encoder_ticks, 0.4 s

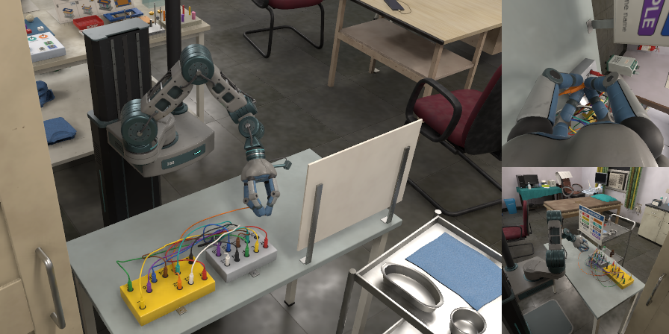R joints 47 -108 35 113 53 17 108, 575 60 97, 69 -34 -64, 9 -84 54, 9, tips 0 -19 156, 10 0 156, 0 9 156, -17 0 156. Torso joints 580. Base. Camera 1582 -889 1289, -60 53 -60, 63 77 5
2588,821,2450,3336,2655,2242,3279,9,0,-19,156,10,0,156,0,9,156,-17,0,156,580,0,0,2048

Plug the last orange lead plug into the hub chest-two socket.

2579,899,2466,3289,2635,2214,3216,0,0,-11,152,-2,0,149,0,-3,149,-5,-1,150,579,0,0,2048
